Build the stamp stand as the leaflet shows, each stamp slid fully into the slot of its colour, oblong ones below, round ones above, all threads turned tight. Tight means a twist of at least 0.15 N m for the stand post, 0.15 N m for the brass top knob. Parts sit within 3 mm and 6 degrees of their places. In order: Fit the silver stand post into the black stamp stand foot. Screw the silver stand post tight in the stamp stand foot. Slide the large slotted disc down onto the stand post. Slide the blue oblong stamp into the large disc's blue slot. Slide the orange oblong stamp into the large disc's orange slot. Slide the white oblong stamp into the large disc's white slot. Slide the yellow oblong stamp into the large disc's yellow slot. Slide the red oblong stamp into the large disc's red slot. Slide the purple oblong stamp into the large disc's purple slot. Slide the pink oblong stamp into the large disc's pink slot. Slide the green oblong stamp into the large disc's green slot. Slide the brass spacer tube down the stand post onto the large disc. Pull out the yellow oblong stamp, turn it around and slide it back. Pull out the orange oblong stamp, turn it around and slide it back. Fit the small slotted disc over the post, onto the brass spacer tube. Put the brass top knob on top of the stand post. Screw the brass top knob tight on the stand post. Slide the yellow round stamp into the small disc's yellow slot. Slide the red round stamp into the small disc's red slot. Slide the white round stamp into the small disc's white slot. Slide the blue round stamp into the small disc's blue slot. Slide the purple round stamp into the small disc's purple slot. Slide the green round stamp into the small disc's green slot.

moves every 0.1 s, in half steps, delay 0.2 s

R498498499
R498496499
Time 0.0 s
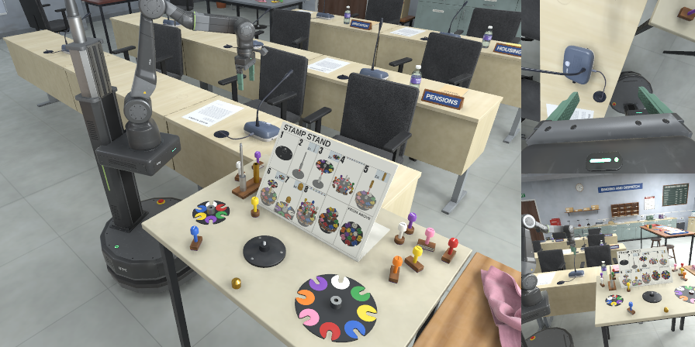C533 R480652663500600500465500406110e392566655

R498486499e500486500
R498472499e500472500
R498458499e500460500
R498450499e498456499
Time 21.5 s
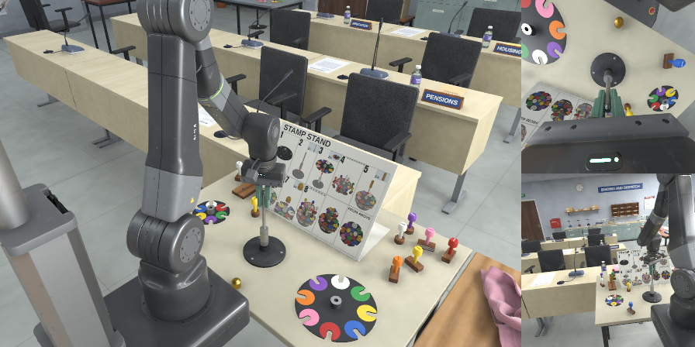C533 R502665466500600500403500522010e467529429

R500502500500500500512
hold
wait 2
R499500498500496500500
R499498498500474500500
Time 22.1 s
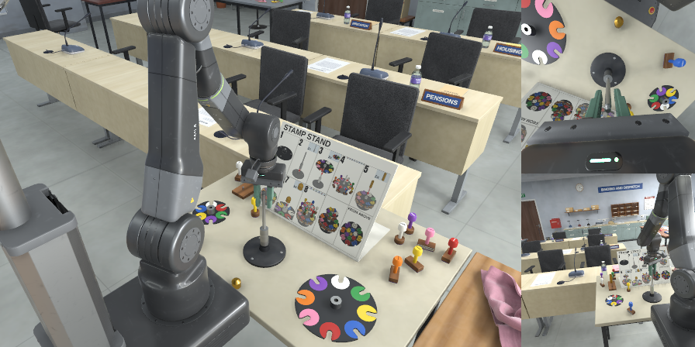C533 R502665466500600500403500522022e467530429

R501498498500448500500
R500498500500416500500
R500500500500392500500
R500500500500380500500
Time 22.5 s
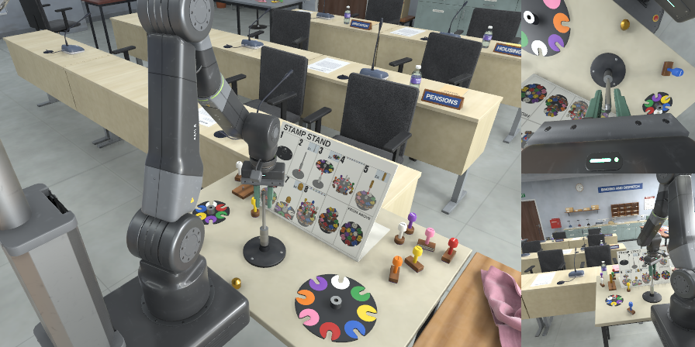C533 R502665466500600500401500486022e467530429

R501500498500378500500
R499498498500378500500
R499498498500378500500
R500500500500378500500
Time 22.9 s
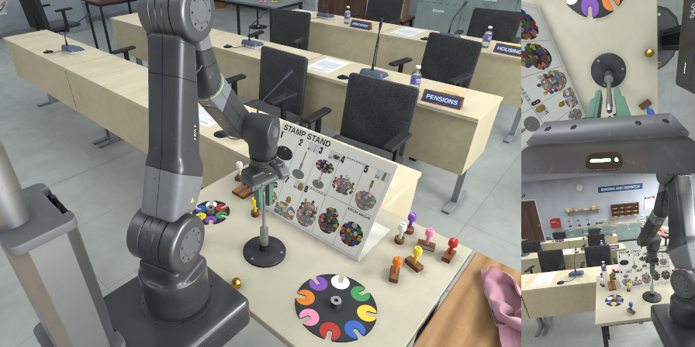C533 R502665466500600500439500421022e467530429

R500500500500378500500
R500500500500378500500
R499498498500376500500
R501498498500376500500
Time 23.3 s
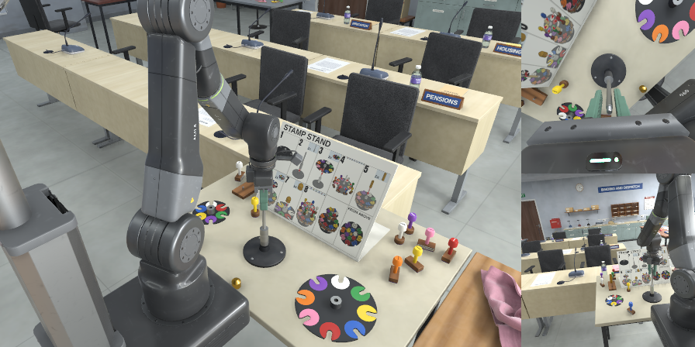C533 R502665466500600500524500403022e467530429

R501498498500378500500
R500500500500378500500
R498500499500378500500
R498500499500378500500
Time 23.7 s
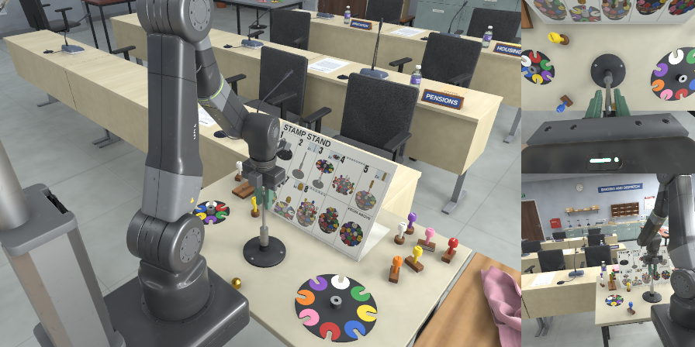C533 R502665466500600500591500459022e467529429

R501498498500378500500
R501498498500378500500
R500500500500378500500
R500500500500378500500
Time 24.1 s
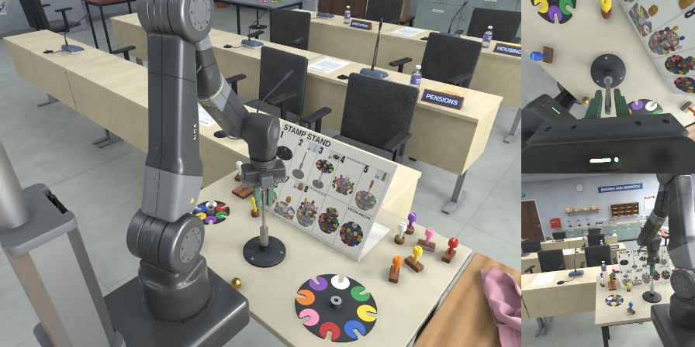C533 R502665466500600500589500545022e467529428

R501500498500378500500
R499498498501376498500
R499498498501376498500
R500498500500378500500
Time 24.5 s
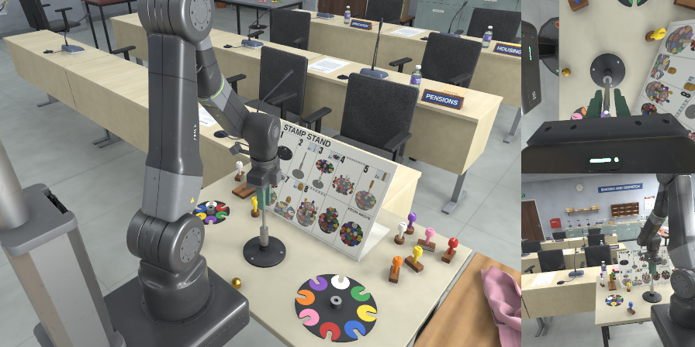C533 R502665466500600500520500598022e467529429

R500500500500382500500
R500500500500402500500
R499500498500430500479
R501498498500462500500
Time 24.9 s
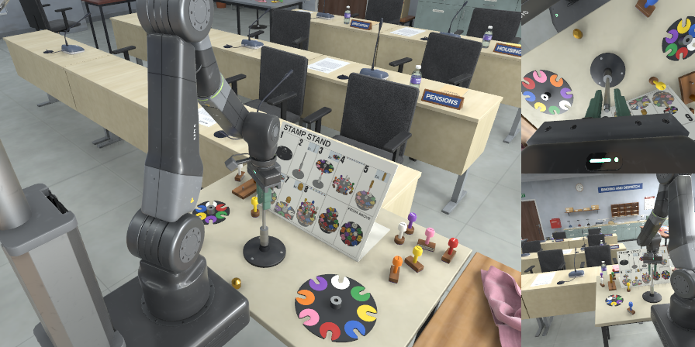C533 R502665466500600500438500578022e467529429

hold
hold
hold
hold
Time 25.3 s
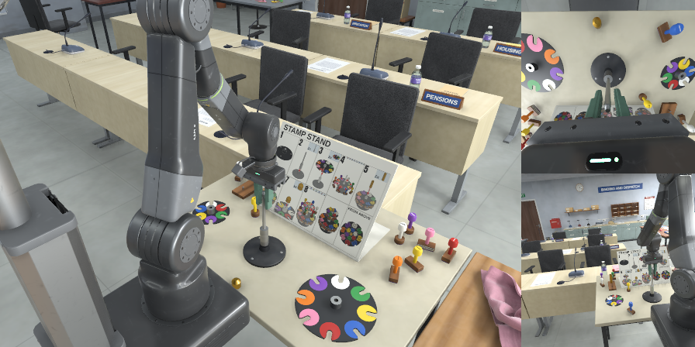C533 R502665466500600500421500561016e467529428

R498500499500504500500
R498500499500524500500
R500500500500552500500
R500500500500584500500
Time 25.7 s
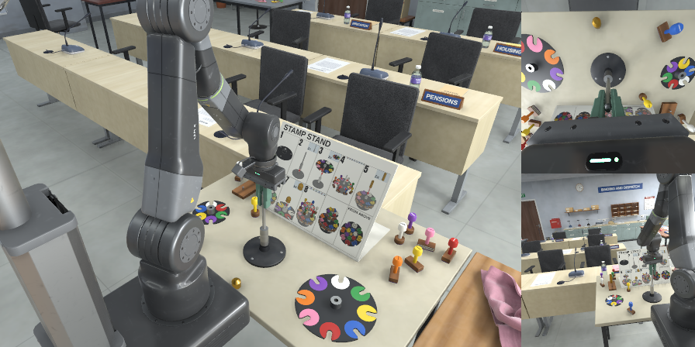C533 R502665466500600500423500563010e467529428

R498500499500610500500
R498500499500620500500
R498500501500622500500
R498500501500624500500
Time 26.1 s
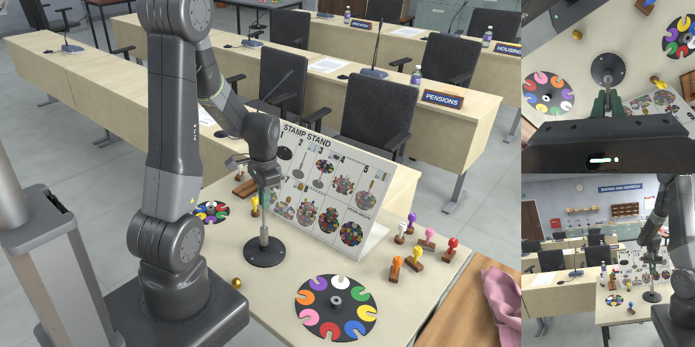C533 R502665466500600500478500597010e467529428

R498500501500624500500
R499500502500624500500
R499500504500624500500
R499500504500622500500
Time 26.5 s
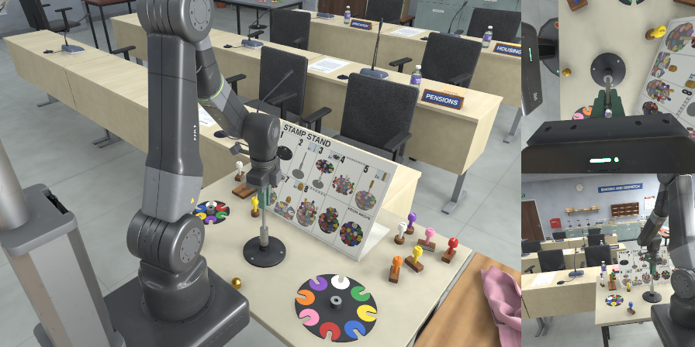C533 R502665466500600500562500578010e467529428

R499500504500622500500
R499500504500624500500
R501500504500624500500
R501500504500622500500
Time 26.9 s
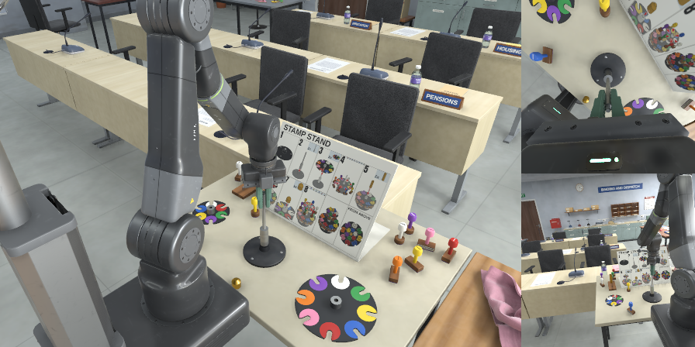C533 R502665466500600500600500500010e467529428

R501500504500622500500
R501500504500624500500
R501500502500624500500
R503500503500624500500
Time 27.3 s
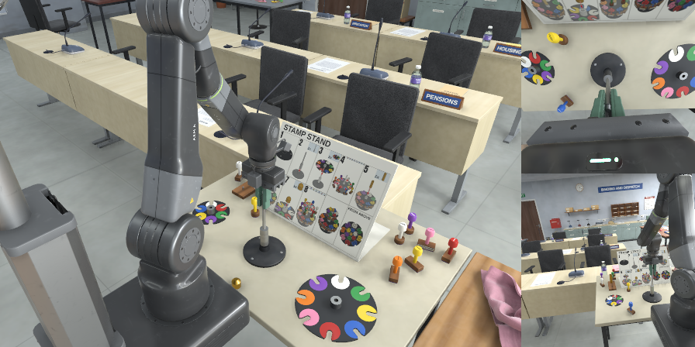C533 R502665466500600500562500422010e467529428

R503500503500622500500
R503500503500622500500
R502500501500624500500
R502500501500624500500
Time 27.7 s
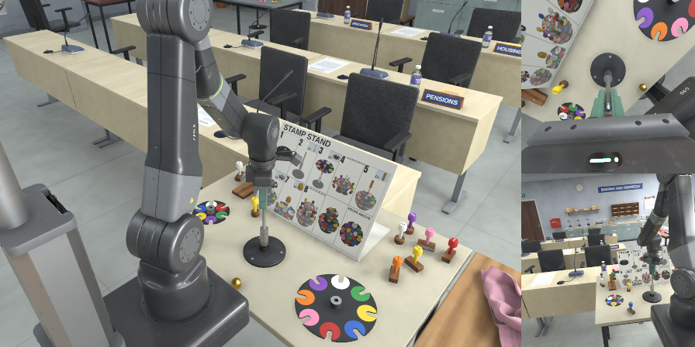C533 R502665466500600500478500403010e467529429

R502500501500624500500
R502500501500622500500
R502500501500618500500
R502500501500598500500
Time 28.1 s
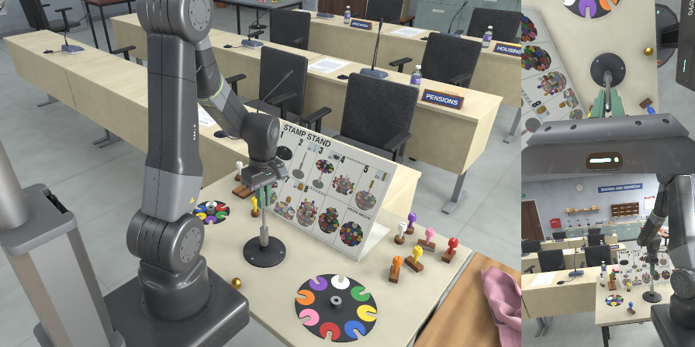C533 R502665466500600500409500458010e467530429

R500500500500570500500
R500500500500538500500
R500500500500514500500
hold
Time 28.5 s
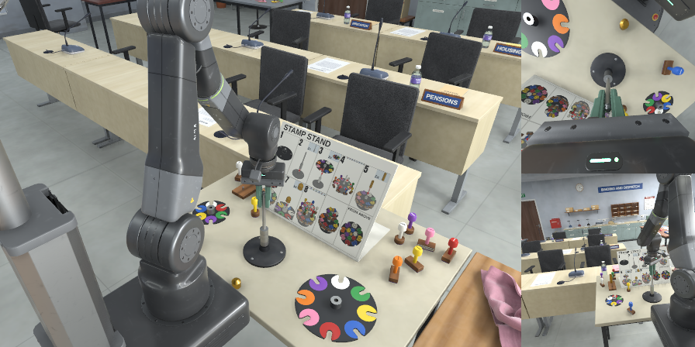C533 R502665466500600500402500520010e467530429

hold
R501500498500500500511
hold
hold
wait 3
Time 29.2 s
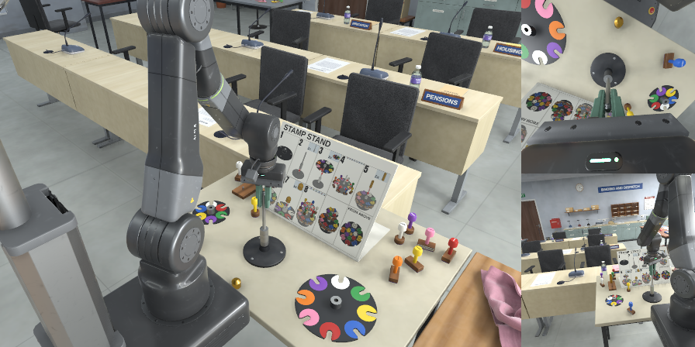C533 R502665466500600500403500522016e467530429

R500500500500496500500
R500500500500474500500
R498500499500448500500
R499498498500416500500
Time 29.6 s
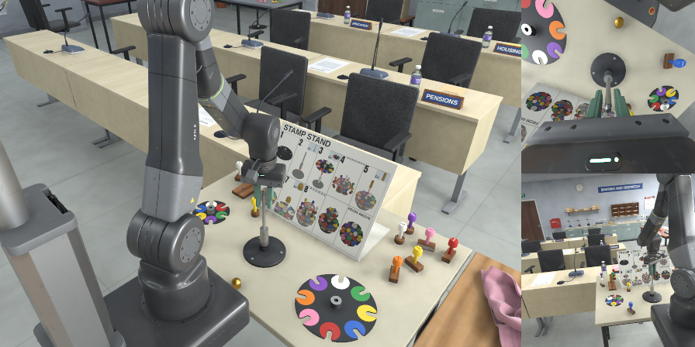C533 R502665466500600500402500519021e467530429

R501498498500392500500
R500500500500380500500
R500500500500378500500
R498500499500378500500
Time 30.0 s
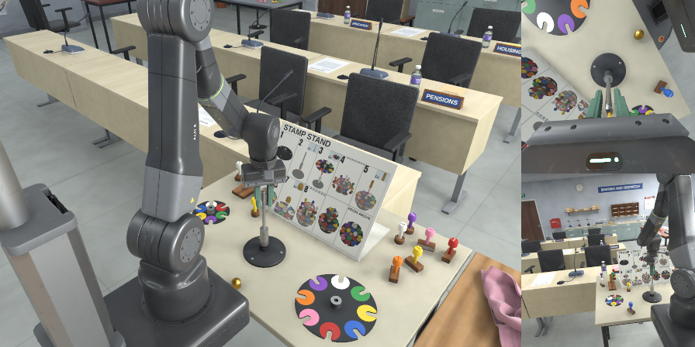C533 R502665466500600500411500455021e467530429

R499500498500378500500
R501500498500378500500
R501498498500378500500
R500498500500378500500
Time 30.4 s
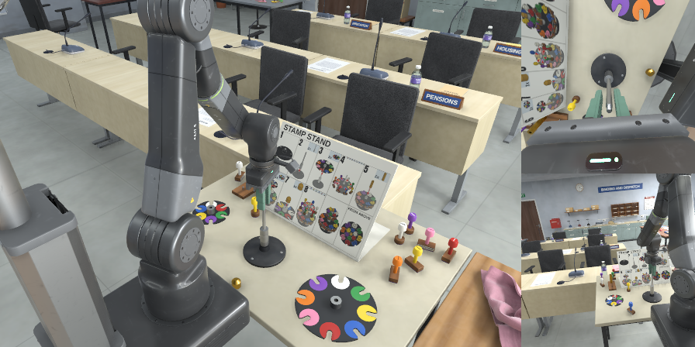C533 R502665466500600500479500402021e467530429

R498500499500376500500
R500500500500376500500
R501500498500378500500
R501498498500378500500
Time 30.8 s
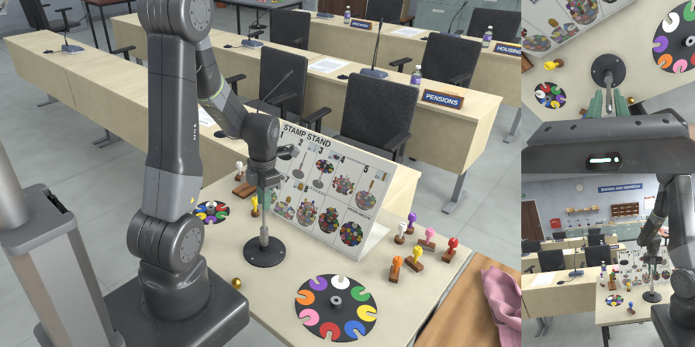C533 R502665466500600500564500423021e467530429

R499498498500378500500
R500500500500378500500
R500500500500378500500
R500500500500378500500
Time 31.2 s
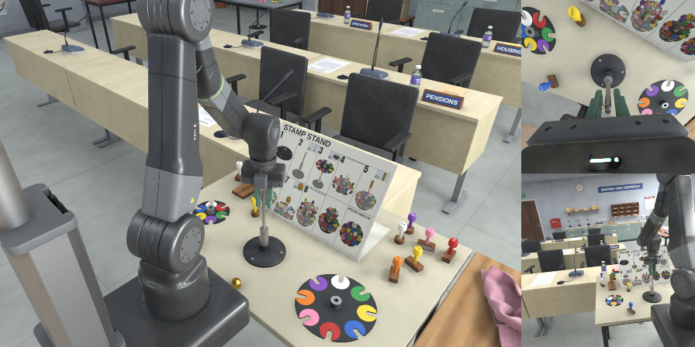C533 R502665466500600500600500502021e467530429

R499498498500378500500
R499500498500378500500
R501500498501378498500
R500500500501376498500
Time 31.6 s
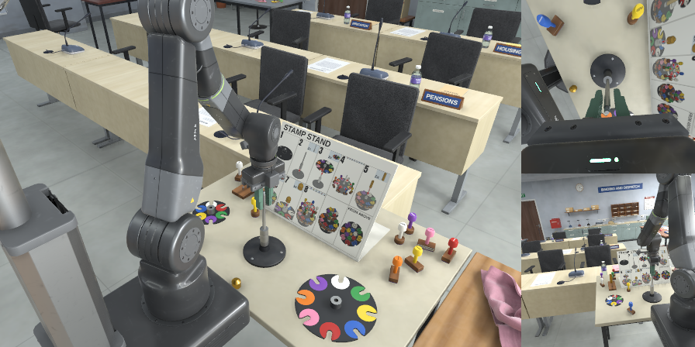C533 R502665466499600500561500579021e467530429

R500498500500376500500
R500498500500378500500
R501500498500382500500
R499500498500402500500
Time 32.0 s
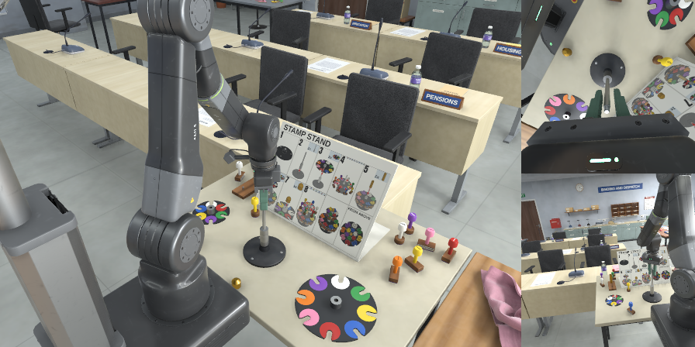C533 R502665466500600500475500597021e467530429

R499500498500430500479
R500498500500462500500
hold
hold
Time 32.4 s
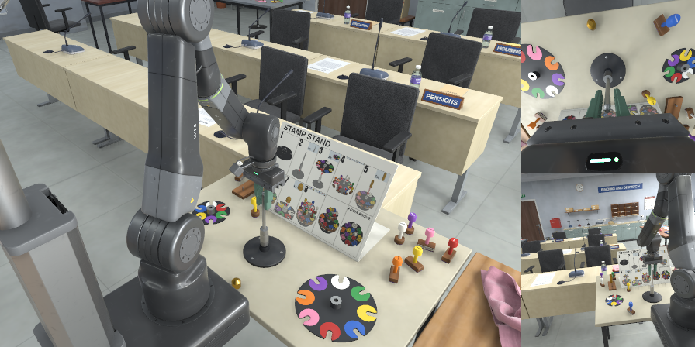C533 R502665466500600500422500563021e467530429

hold
hold
R498500499500504500500
R498500499500524500500
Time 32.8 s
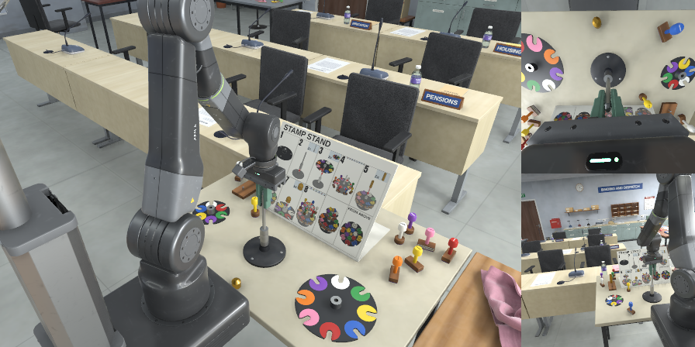C533 R502665466500600500421500561010e467530429

R498500499500552500500
R498500499500584500500
R498500499500610500500
R498500499500622500500
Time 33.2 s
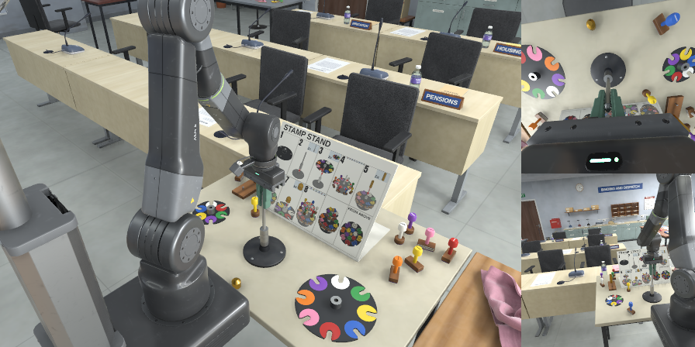C533 R502665466500600500439500579010e467530429

R498500499500624500500
R498500501500624500500
R498500501500624500500
R497500503500624500500
